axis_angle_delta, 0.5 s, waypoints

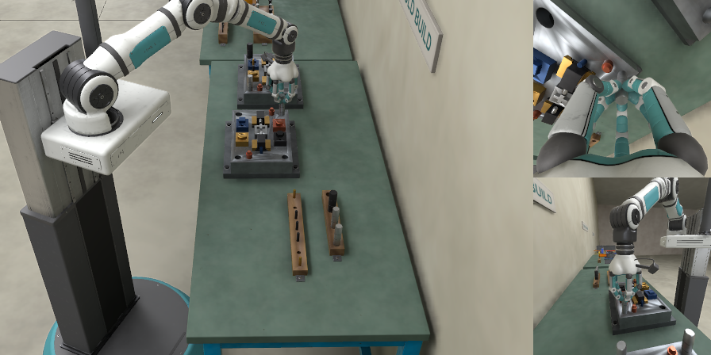R 342 638 987, 0 0 -100, 98 17 0, 13, tips 0 -15 146, 13 -4 146, 9 11 146, -9 12 146, -14 -5 146. Base. Camera 1019 -1078 2164, -30 71 -64, 92 40 1

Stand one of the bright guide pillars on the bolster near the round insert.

position: -0.2 -0.2 -3.4; rotation: -0.92 0.39 0.00 0.3; gripper: 2.3; thumb: 0.0 2.7 -2.0; index: -3.9 1.3 -3.7; middle: -2.2 -3.2 -3.4; ring: 2.1 -3.1 -3.2; little: 3.9 1.0 -3.5
base: 0.0 0.0 0.0
